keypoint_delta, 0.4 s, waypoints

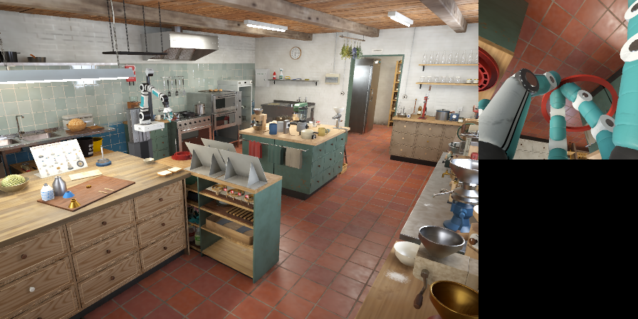R -821 617 3598, 15 98 9, 83 -17 53, 4, tips 0 -9 147, 96 -31 142, 6 8 147, -7 8 147, -89 -29 145. Base. Camera 975, 0 30 96, 100 0 0

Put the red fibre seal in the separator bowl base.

R500500500503499503496501498t499507497i500500500m496494496r502494497l500500500 B410424532
